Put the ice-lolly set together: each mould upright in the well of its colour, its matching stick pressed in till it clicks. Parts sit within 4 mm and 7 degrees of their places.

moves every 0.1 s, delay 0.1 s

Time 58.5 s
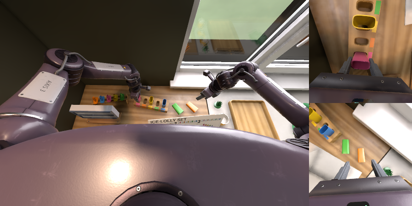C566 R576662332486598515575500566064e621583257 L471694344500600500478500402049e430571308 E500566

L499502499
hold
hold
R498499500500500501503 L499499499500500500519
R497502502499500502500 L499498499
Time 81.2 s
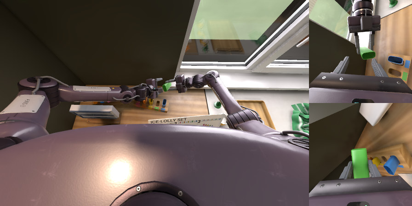C566 R523672359419554523528570435045e586608273 L513659351556557560507569428068e407583293 E500566

R496494504497510508500
R498496501498507506500
R499497500499504503500
hold
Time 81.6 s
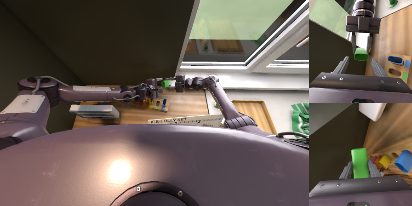C566 R522669361417546533509569428045e584612268 L513659351556557560507569428068e407583293 E500566

hold
R500500499500500500500
hold
hold
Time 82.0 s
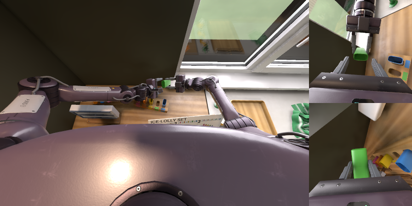C566 R522669361418545534507569428045e584612267 L513659351556557560507569428068e407583293 E500566

L505504503
L510509508
L512511511e519505508
L512510511499499500460
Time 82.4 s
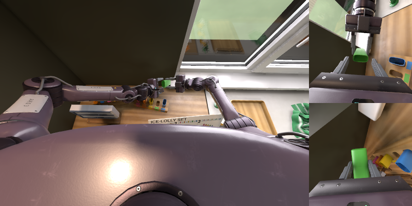C566 R522669361418545534507569428045e584612268 L516661353556557560507569428068e411585294 E500566

L510508509499499500460
L506507505500500500460
L503503502
L500500500500500500460
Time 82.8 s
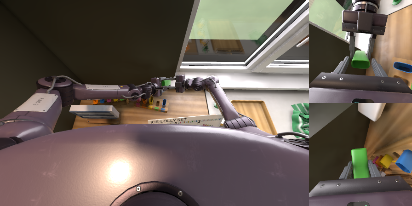C566 R521670361417545534507569428045e583612267 L520665357556558560508568427060e417587296 E500566

L499499499500500499490
L499499499500500499490
L500499499500500500490
hold
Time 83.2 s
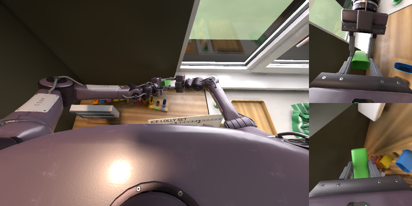C566 R522670361418545534508569428045e584612268 L520666357556557560508568427049e417587296 E500566

hold
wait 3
R499499498500500500520
hold
hold
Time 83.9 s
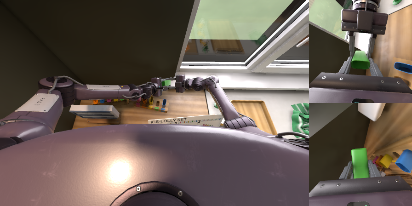C566 R522670361418545534508568428045e584612268 L520666357556558560508568427049e417587296 E500566

R499499499
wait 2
L499499499
hold
R503496497
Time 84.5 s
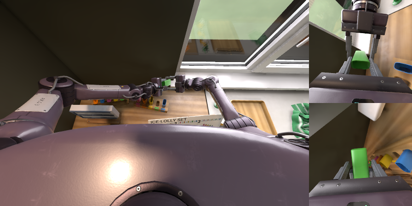C566 R521670361417545534508568428065e584612268 L520666357556558560508568427049e417587296 E500566

R511493494
R520489491501498499500 L499500499500500502500
R529485490502495498500 L499502498498500505500
R531485491503492495500 L499505497495501509500
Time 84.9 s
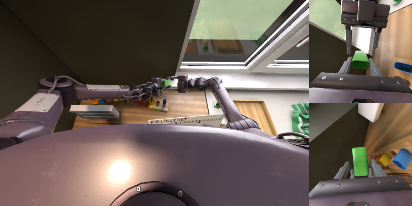C566 R526667359417545533509569428065e587611265 L520666357555558560507568427049e418587296 E500566

R529488496504489492500 L497511496493502513500
R525492499504488489500 L495515494492502516500
R522494500504489487500 L493516491491501517500
R519496499504491487500e515481515 L492516487489500516500
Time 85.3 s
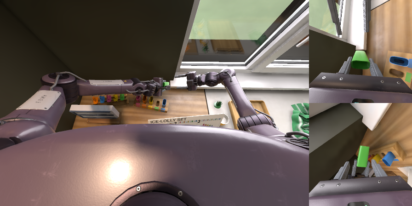C566 R539662358419553524527570434065e595605270 L519671356545572552493561421049e421585299 E500566

R517496498504492486500e515481512 L490515484488500515500
R514496498503493485500 L489513482488500515500
R510497498502493485500 L488511480487499515500
R507498498502495487500 L488509478486499513500e526499506
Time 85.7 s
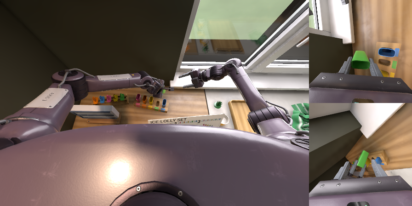C566 R547661358429568518549566443065e601598273 L515678350526589539481544412049e429585301 E500566

R504497499502496491500 L487507477485499512500
R502498498501498495500 L487505478484498511500
R500498499 L488504478483498509500
R499499498500500499500 L491502481485498507500
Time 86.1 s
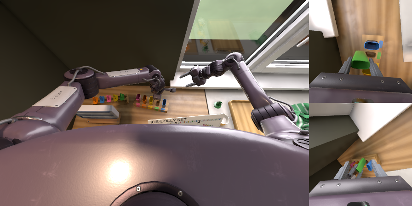C566 R550660357439577515561559448065e602596274 L510681341508598518477519405049e439585303 E500566

L494501487488499504500
L497500493493499502500
hold
hold
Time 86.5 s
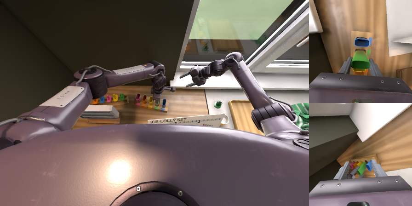C566 R550660357439578515562559448065e602596274 L507682336500600500478500402049e446585303 E500566

L498499499500500500500
R499499499
hold
hold
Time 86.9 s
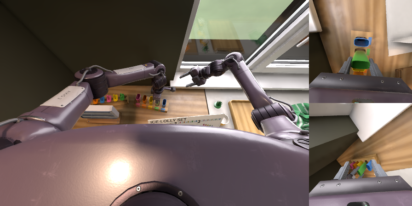C566 R550660358439578515562559448065e602596274 L507682336500600500478500402049e446585303 E500566

hold
hold
R498499498
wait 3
L500503499
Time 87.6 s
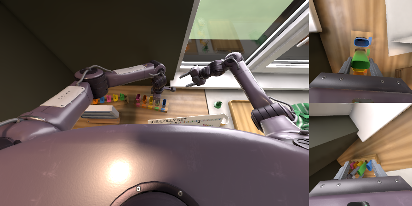C566 R549660357439578515562559448065e602596274 L507682336500600500478500402049e446585303 E500566

L500507499501500500500
L499508498
L499506499
L499506499
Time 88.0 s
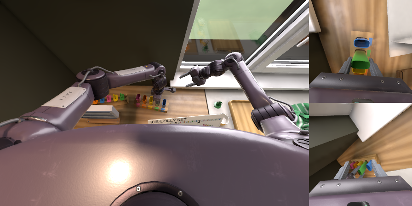C566 R549660357439578515562559448065e602596274 L507684336500600501478501402049e447586303 E500566

L499507498
L498510498
L499513499
L499514499
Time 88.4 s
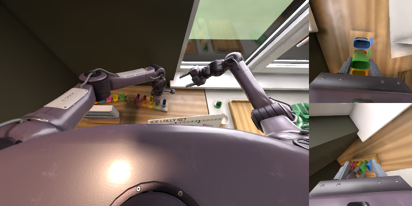C566 R549660357439578515562559448065e602596274 L507688335500600501478501402049e449587302 E500566

L499513499
L499509499
L499505499
hold
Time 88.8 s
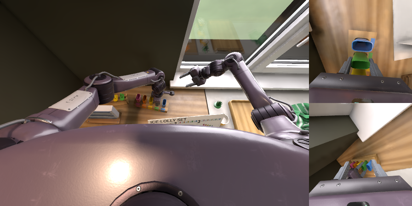C566 R549660357439578515562559448065e602596274 L507694336500600501478501402049e451589300 E500566

hold
hold
L499500499500500499519
L499499498
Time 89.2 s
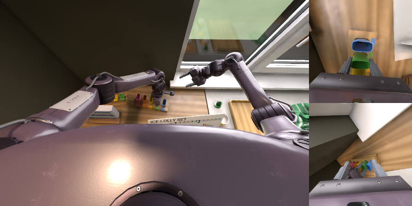C566 R549660358439578515562559448065e602596275 L508694336500600501478500402049e452589300 E500566

hold
L499497499
L499489499
L498479499
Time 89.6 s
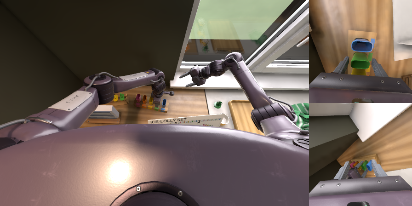C566 R549660357439578515562559448065e602596274 L508694336500600500478500402068e451589300 E500566

L492472500500505500500
L486469500499510499460
L475473502498514498460
L466481504498517498460
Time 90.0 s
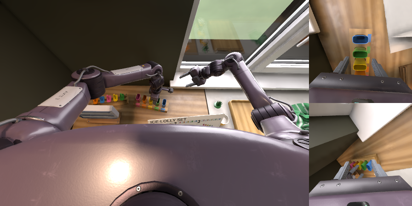C566 R549660357439578515562559448065e602596274 L504682336502600500468500405068e443585303 E500566

L459486505498518499500
L456487505499517499474e468484502
L455489505499517499500
L456491506500518499500
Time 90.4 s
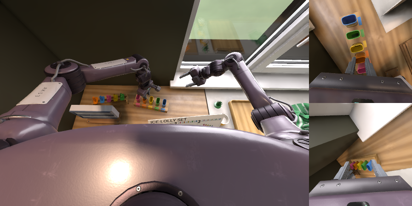C566 R549660357439578515562559448065e602596274 L486676339503600497444499417027e428579304 E500566

L456493505500518499500
L456494505500517499500
L457495505500517499500
L459497505501518500500
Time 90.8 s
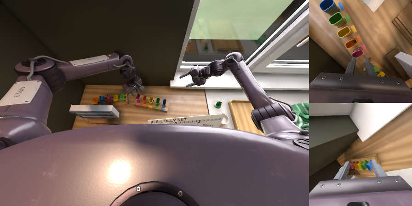C566 R550660357439578515562559448065e602596274 L467673342503600496424500435027e414573301 E500566

L460498506501518500500
L462500504501517500500
L466502504502517501500
L470505503502517501500
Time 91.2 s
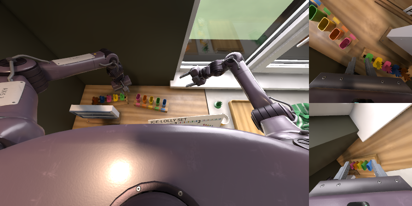C566 R550660357439578515562559448065e603596274 L450673344502600497410501457027e405569298 E500566

L474507503502517501500
L479510502501516501500
L487511501501513501500
L493511500501509501500e506501504
